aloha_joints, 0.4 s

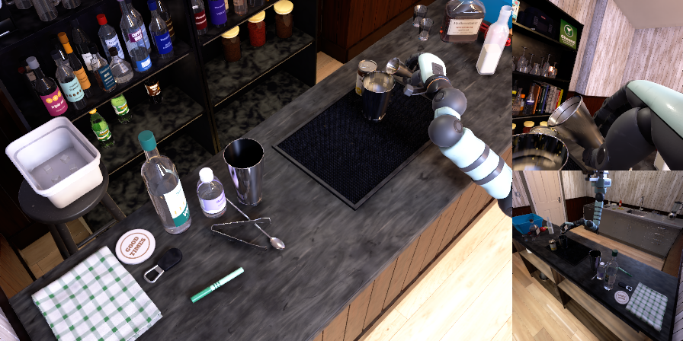R joints -19 16 116 74 -33 -18, 558 -71 180, 66 -20 -73, 40 -73 56, 22, tips 14 26 124, 22 63 126, 5 62 125, -12 56 121, -30 57 109. Torso joints 512. Base. Camera 1 905 1088, 51 -38 -77, -67 -74 -8
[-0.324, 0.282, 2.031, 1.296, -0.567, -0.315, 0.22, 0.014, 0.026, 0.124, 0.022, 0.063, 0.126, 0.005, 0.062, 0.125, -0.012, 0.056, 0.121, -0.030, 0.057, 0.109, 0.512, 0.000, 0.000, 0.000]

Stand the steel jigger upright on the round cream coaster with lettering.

[-0.368, 0.220, 2.129, 1.320, -0.626, -0.057, 0.07, 0.017, 0.044, 0.119, 0.021, 0.052, 0.122, 0.005, 0.057, 0.123, -0.012, 0.055, 0.121, -0.030, 0.057, 0.109, 0.512, 0.000, 0.000, 0.000]
